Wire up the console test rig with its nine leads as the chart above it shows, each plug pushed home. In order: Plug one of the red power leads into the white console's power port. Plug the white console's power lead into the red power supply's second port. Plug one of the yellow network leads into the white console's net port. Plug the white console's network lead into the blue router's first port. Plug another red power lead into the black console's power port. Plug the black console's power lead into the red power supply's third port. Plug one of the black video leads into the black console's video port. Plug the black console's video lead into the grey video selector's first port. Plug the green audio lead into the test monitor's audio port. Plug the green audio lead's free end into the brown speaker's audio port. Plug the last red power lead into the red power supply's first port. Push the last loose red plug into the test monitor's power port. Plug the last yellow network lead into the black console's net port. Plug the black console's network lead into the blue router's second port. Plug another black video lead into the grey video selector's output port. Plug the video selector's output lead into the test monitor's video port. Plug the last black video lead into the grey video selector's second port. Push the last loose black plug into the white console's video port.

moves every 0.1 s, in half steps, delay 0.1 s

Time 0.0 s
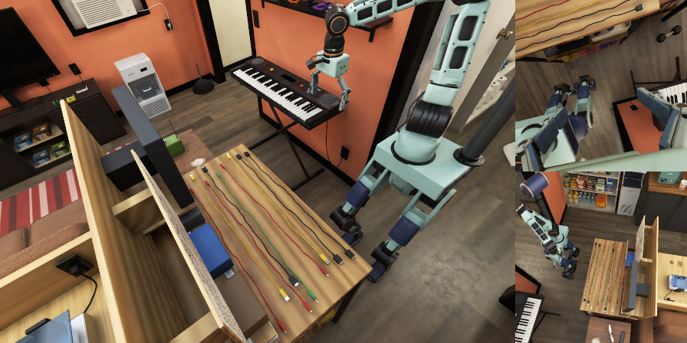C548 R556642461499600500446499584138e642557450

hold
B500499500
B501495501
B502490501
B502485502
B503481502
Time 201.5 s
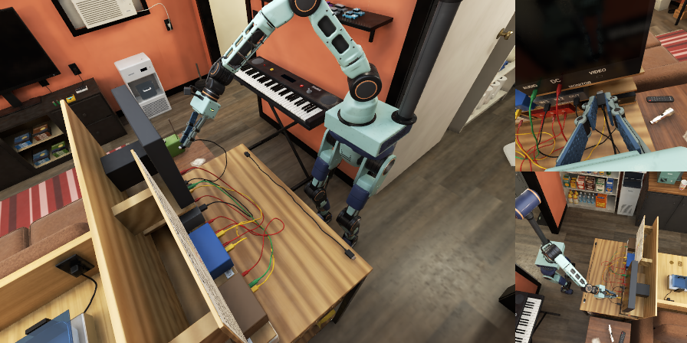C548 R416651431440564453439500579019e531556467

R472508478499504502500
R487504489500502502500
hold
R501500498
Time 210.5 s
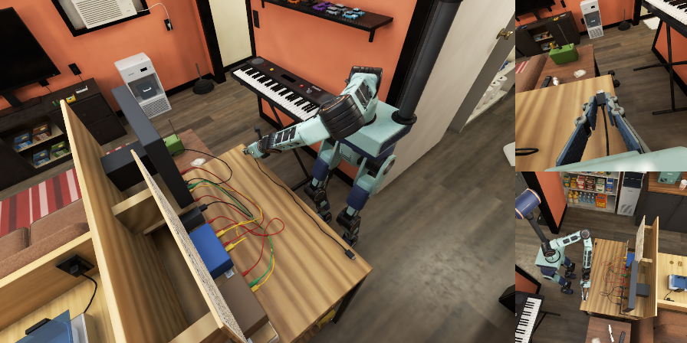C548 R469706472450564558576500565019e547600386

R495422487500466500500
R491428482500464500500
R491434473500462500500
R491442465500464500500
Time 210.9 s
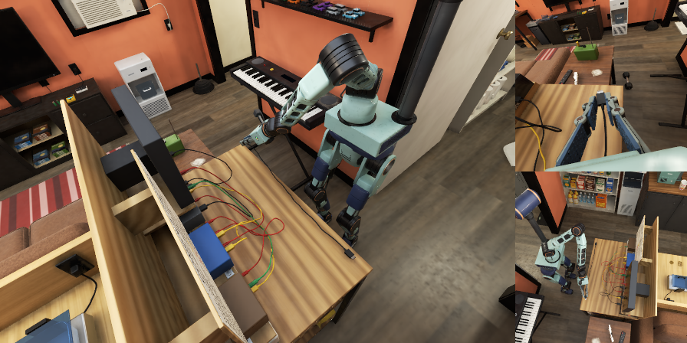C548 R468689468437565543556500583019e548571402

R491448455500464500500
R489454449500464500500
R488456443500464502500
R489460439500464500500
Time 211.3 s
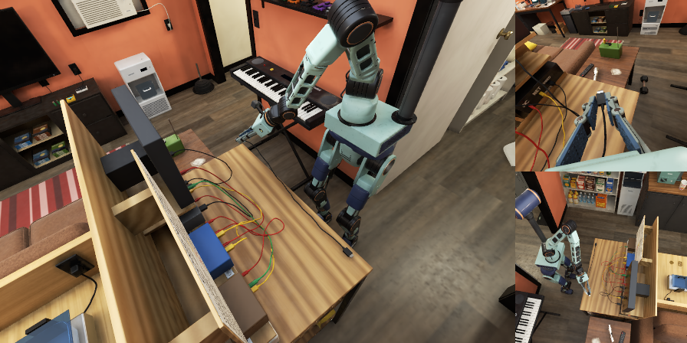C548 R466676459428565524531500595019e554556417

R488462435500464500500
R488464433500462500500
R488464433498462500500
R488464433498464500500
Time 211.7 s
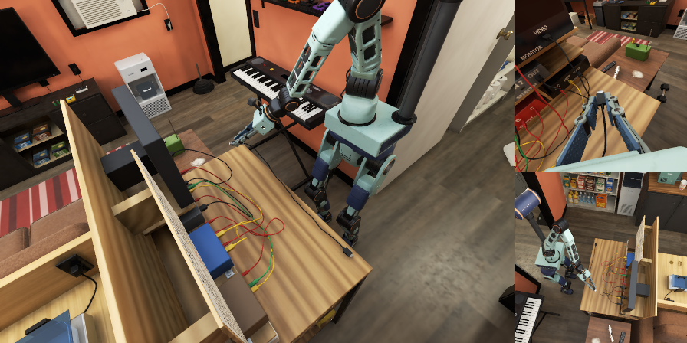C548 R464668445424565504504499600019e560547428

R489466433500464500500
R491466430500464500500
R491466430498462500500
R494468434498462499500
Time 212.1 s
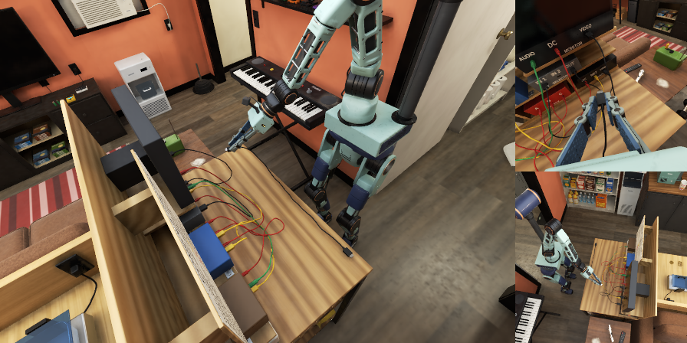C548 R462660430425564483477499597019e564542440

R489472433500464498500
R470482429500470500500
R449494426500476500500e457518478
R430502433500484500500e445526468
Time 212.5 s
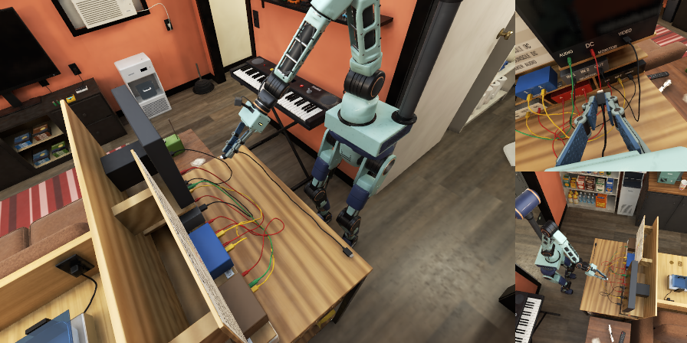C548 R459654414433565464452499588019e562542445

R419502440500490500500e439530470
R412502444500494500500e436534475
R417510446500494500500e437540477
R442542459e442546465
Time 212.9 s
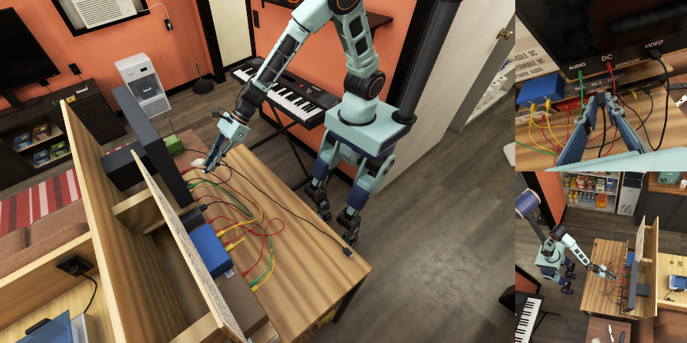C548 R442654400437566458444499583019e549548439

R470572470498498500500e447550453
R487576483
R498570490
R503552495
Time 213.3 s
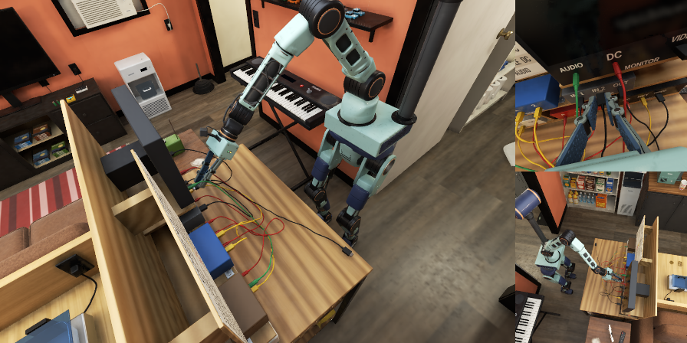C548 R433667392438566456442500582019e537558431

R503536495
R501518498
R500506500
hold
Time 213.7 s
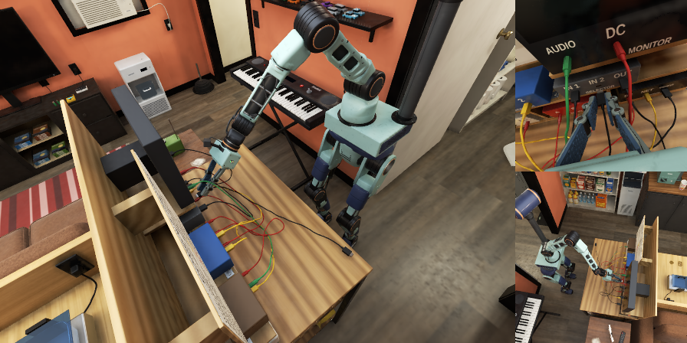C548 R434675391438565457443500582019e534563426

hold
R495500495499498502500
R492500492497498505500
R490500492497500505500
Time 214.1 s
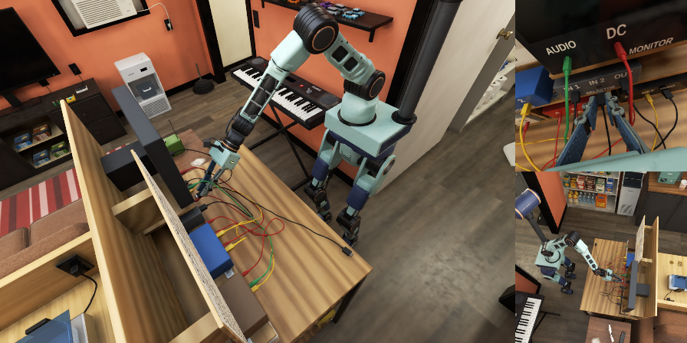C548 R433676391438564455442500581019e534564425

R488498493
R490500494
R491500496
R490500494
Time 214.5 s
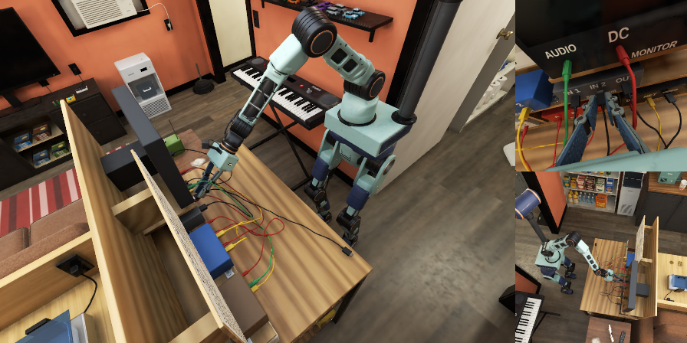C548 R431676389437563455442500581019e533565424

R490500492
hold
hold
R487500491
R483498488
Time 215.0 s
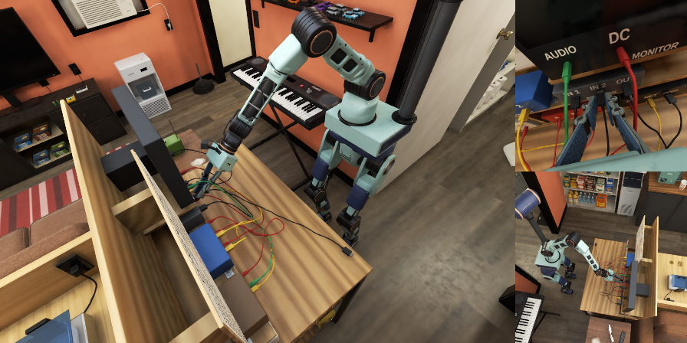C548 R430676389437563455442500581019e532566424

R480498486
R478498485
R483498488
R485498489
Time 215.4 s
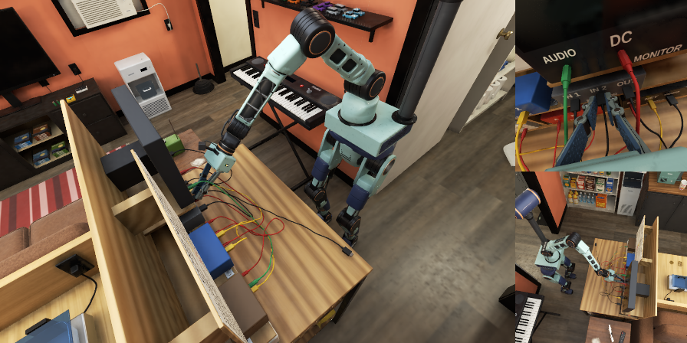C548 R429676388437564456442500582019e532566425

R490500492
R495500497
R498500499
R502500500
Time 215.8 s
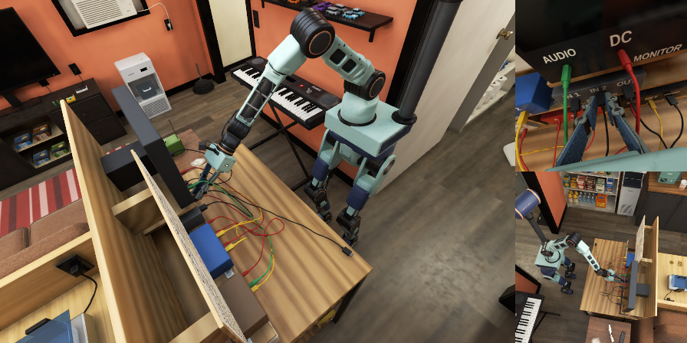C548 R429676388437563455442500582019e532566425

R502500501
hold
hold
R502500500500500500510
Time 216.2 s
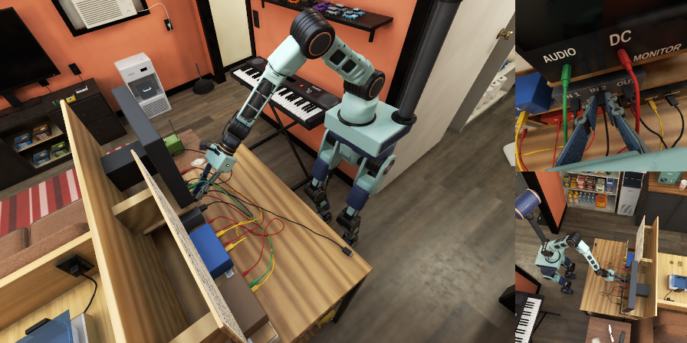C548 R429676388436563455442500582019e532566424

hold
hold
hold
R508490506
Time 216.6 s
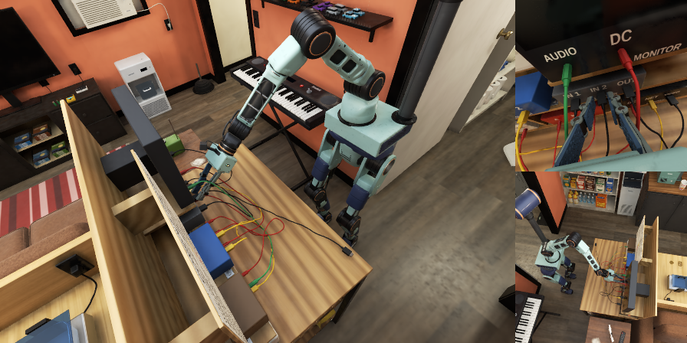C548 R429676388436563455442500582029e532566424

R520472516
R537454526e538456521
R550438535e553442532
R558430541501500498500e563436546
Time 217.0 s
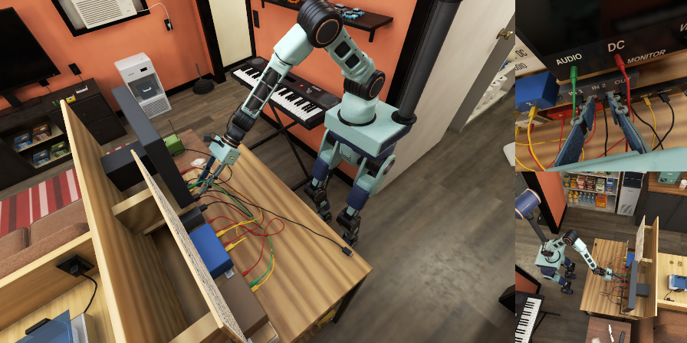C548 R435668392436563455442500582029e537561427

R561432547e568438557
R558434550
R555434554501500498500
R532450564
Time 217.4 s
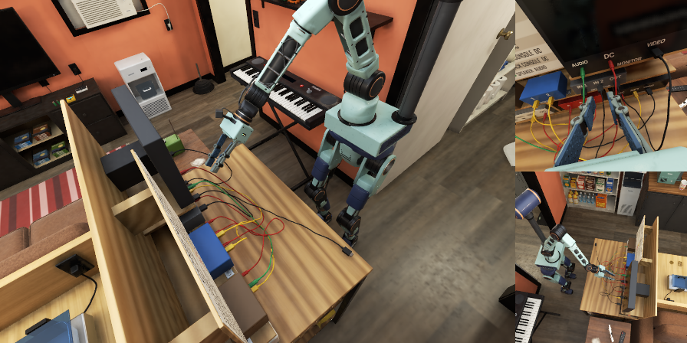C548 R448653403437563456442499582029e551547439

R498478575
R471520575
R464556564
R456572548
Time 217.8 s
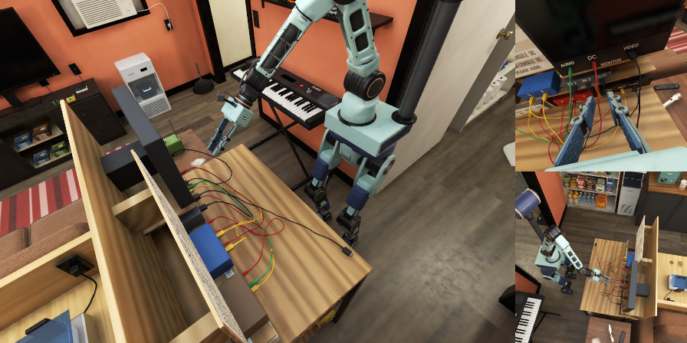C548 R447652419437564456442499582029e554544447

R446574530499500502500
R433558504
R420534475e439550472
R416512453e455544470
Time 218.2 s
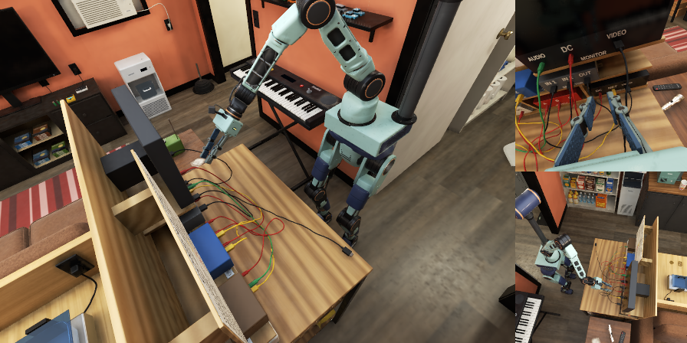C548 R433666423437563455442500581029e536555443

R419504440e464540472
R443504436
R484508434
R510506442
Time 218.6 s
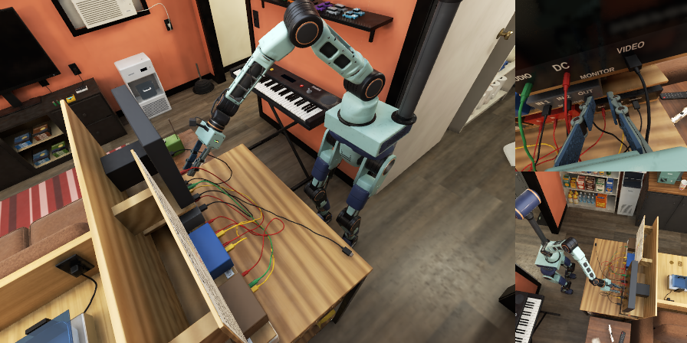C548 R419668410437564455442500581029e528564437

R516506457
R508504473
R503502489
hold
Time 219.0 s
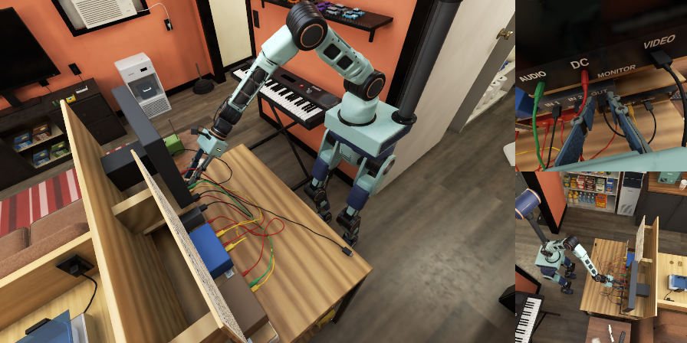C548 R422670402437563456442500582029e529564433

hold
hold
hold
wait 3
R497512497
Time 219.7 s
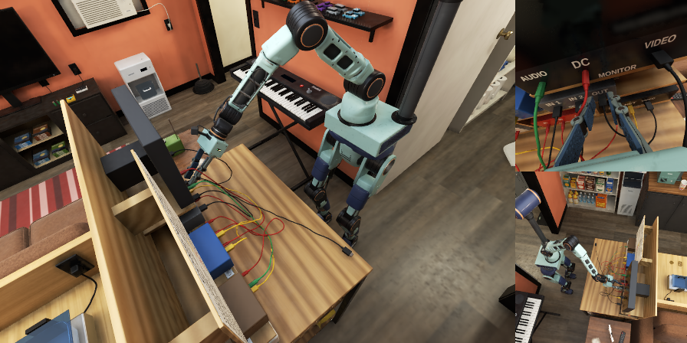C548 R422670402437563455442500582029e529564433

R495524495
R495524495
R495518497
R495512497
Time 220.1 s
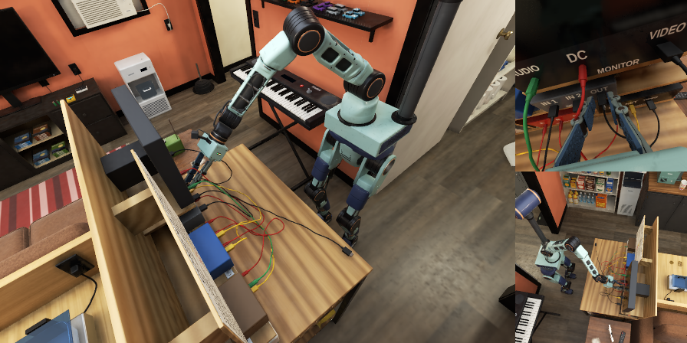C548 R421674401437563455442500582029e527567431

R498510499
hold
R500502500
hold
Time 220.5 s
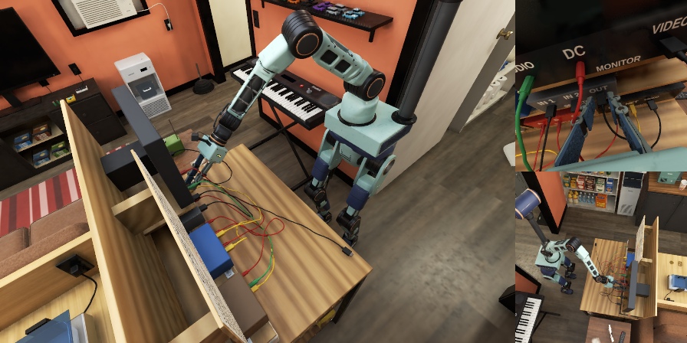C548 R421675400437563455442500582029e526568431

R500500500500500500471
hold
hold
hold
hold
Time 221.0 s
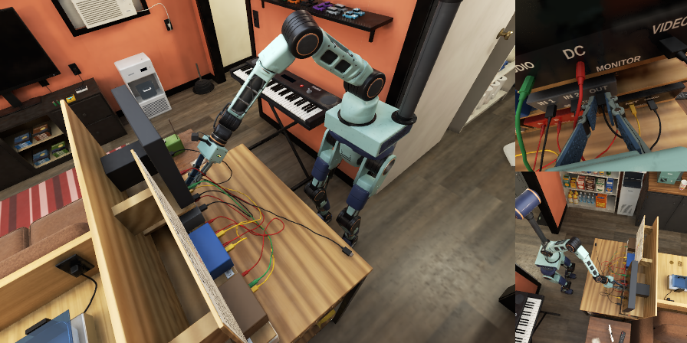C548 R421675400437563455442500582020e526568431

hold
hold
hold
R495500497
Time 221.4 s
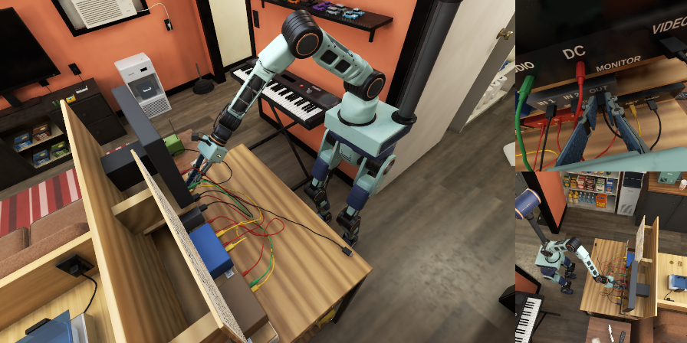C548 R421675400437563455442500581019e526568431

R490500494
R485498491
R483498488
hold
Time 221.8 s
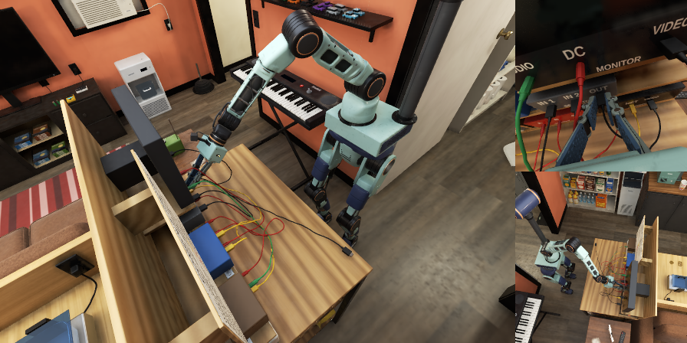C548 R421675400438564456442500581019e526568431

hold
R488500493
R495500495
R500500500
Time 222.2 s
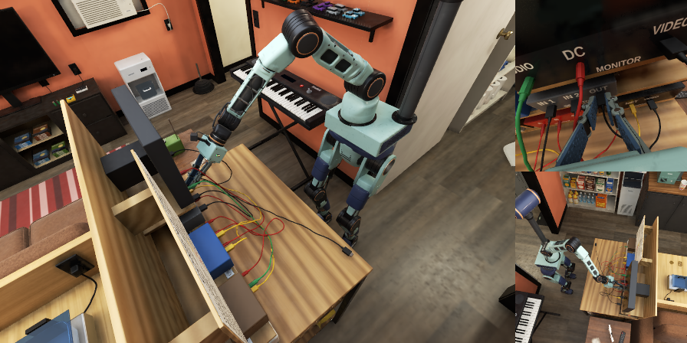C548 R421675400437564456442500582019e526568431

R502500501
R502500501
R502500501
hold
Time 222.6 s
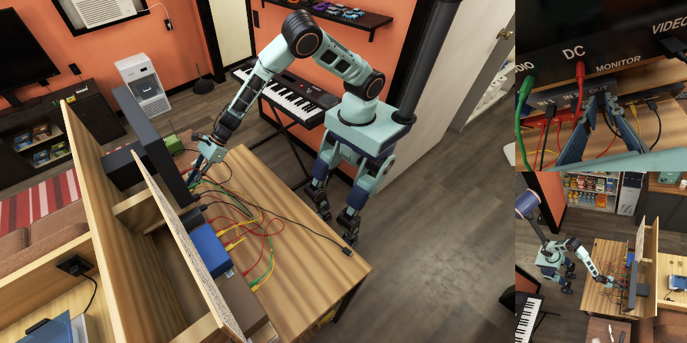C548 R421675400437563455442500582019e526568431

hold
R502500501502500500510
hold
hold
hold
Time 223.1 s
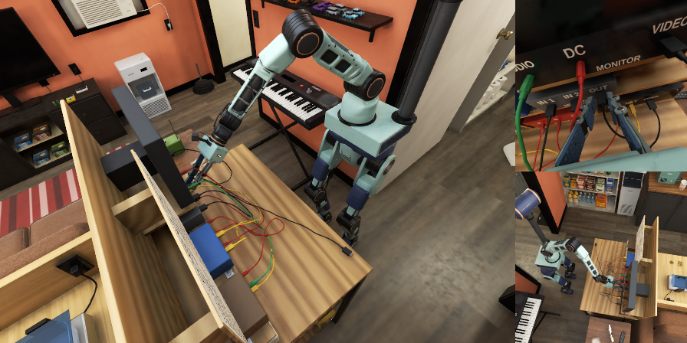C548 R421675401437564456442499582029e526568431

R507490504
R522474513
R542460527500496500500
R561456538500490500500e542450529
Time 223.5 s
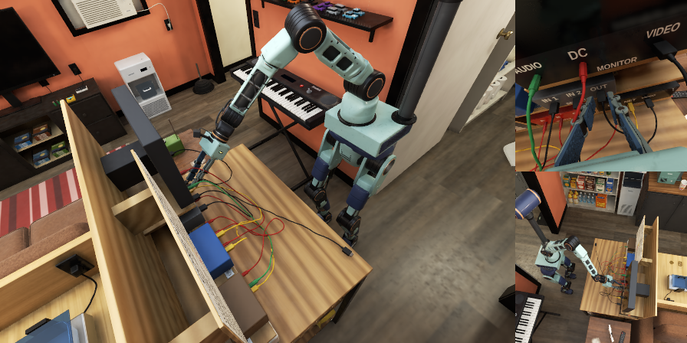C548 R424672403437564456442499581029e528565432

R576466547500484498500e540454536
R588486548500476498500e529464540
R591500550500472498500e518474541
R593502549500470498500
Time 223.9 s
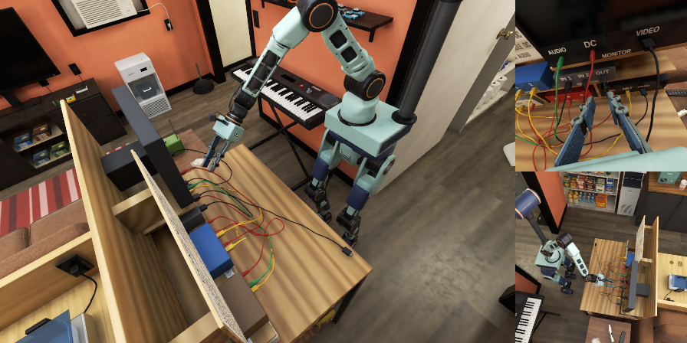C548 R441666414443564448432499573029e537555440

R596502540500466498500
R602504528500464498500
R603506508501464498500
R603504485501462498500
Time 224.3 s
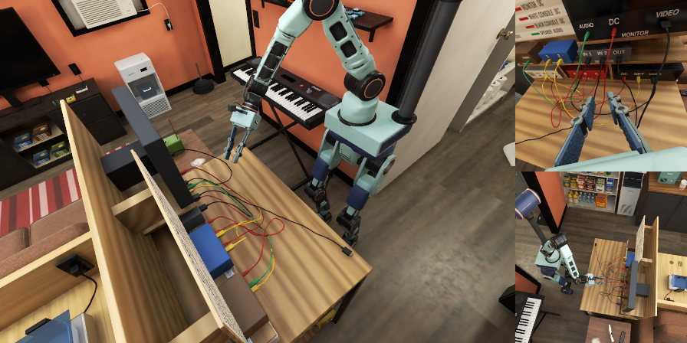C548 R462667422458564436416499555029e540551448

R598506463500464498500
R591506444500466498500
R586506433500466498500
R582506430500468500500
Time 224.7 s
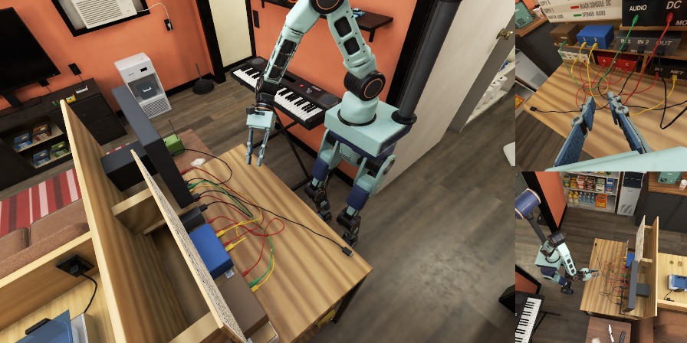C548 R484668413476565428405499531029e544548449

R579506427500470500500
R579506427500470500500
R579506427500470498500
R579504429500470498500
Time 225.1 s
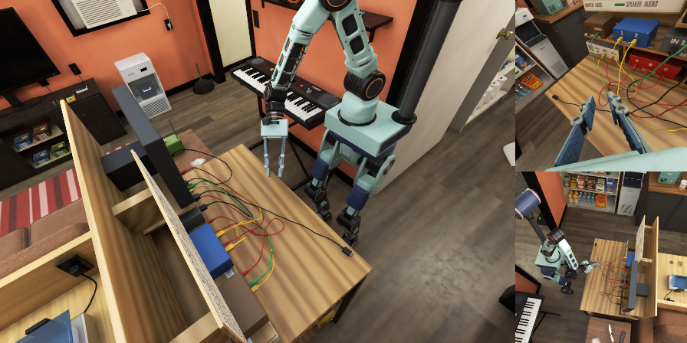C548 R501669398492565424400499509029e548547446

R579504429500470500500
R579504429500470500500
R577506429500470500500
R575506430500470498500e512504466
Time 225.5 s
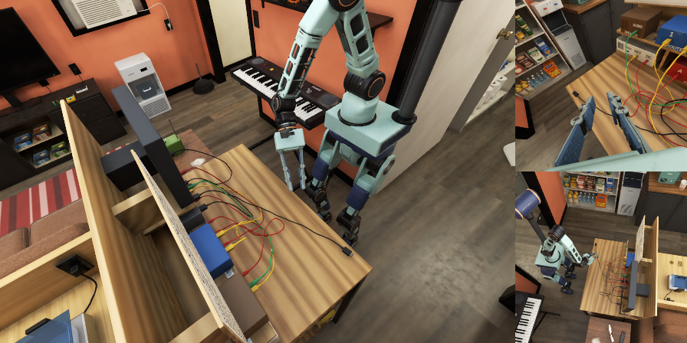C548 R519670382510565425401499486029e551546442

R577506429500470498500e511506462
R577510429500472500500
R575520430500470500500
R568534434500470500500
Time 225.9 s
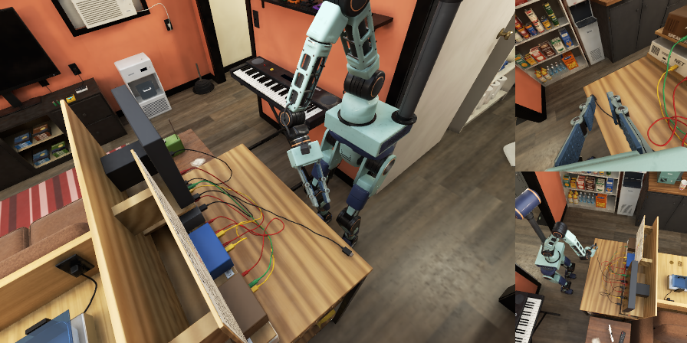C548 R537672367527565429407499464029e554548434

R559554440500470500500
R549574449500472500500
R534586461498474500500
R521596470498478500500
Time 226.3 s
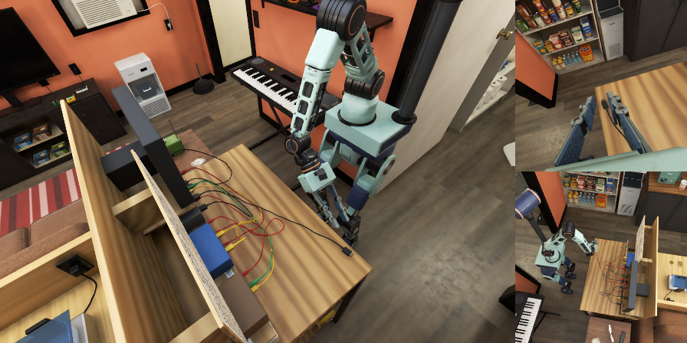C548 R550686354542565437417500444029e548557421

R511594479500482500500
R508580484500486500500
R507560488500490500500
R504542491500492502500
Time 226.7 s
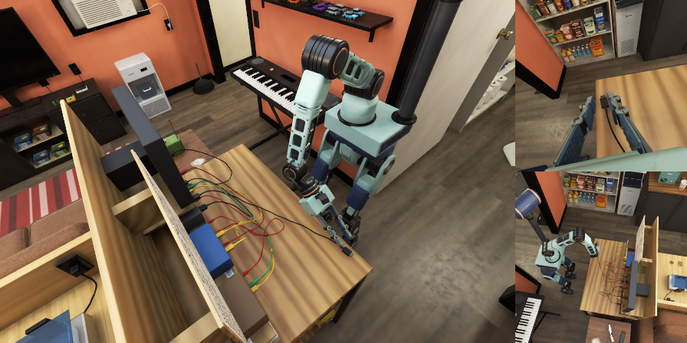C548 R553705349551565443426500433029e538574408

R503524495
R501510498
R500502500500500500500
hold
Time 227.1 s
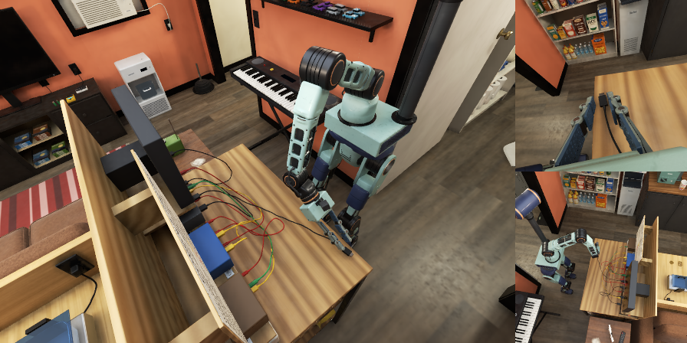C548 R553709348552565445427499431029e536580404

hold
R505510495
R510520489500498500500
R508526490
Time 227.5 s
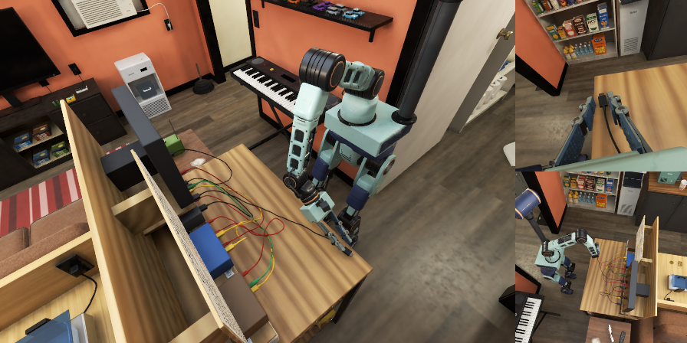C548 R554711347552565445428500431029e536581404

R504526493
R501522498
R500516500
hold
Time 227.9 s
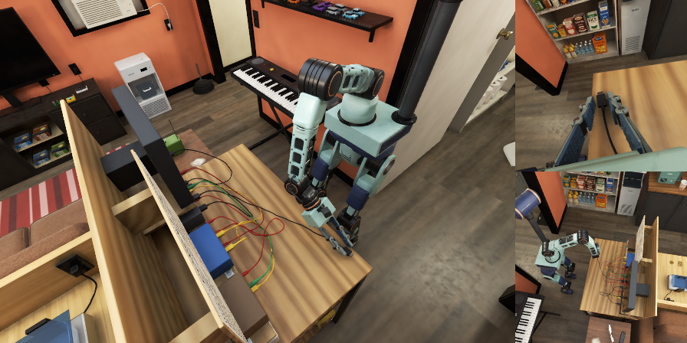C548 R555716346553565445428500430029e534585401

hold
hold
R500500500500500500471
hold
hold
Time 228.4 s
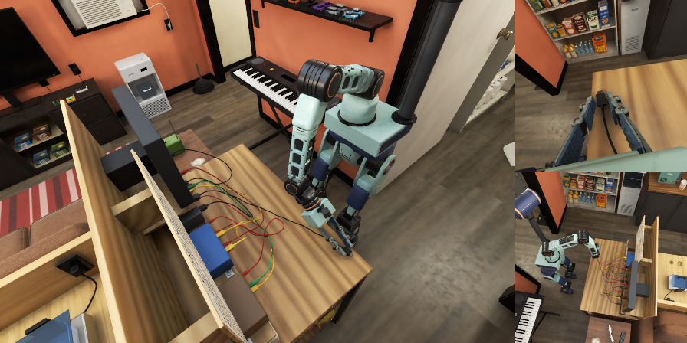C548 R555716346553565445428500430029e534586401

hold
hold
hold
hold
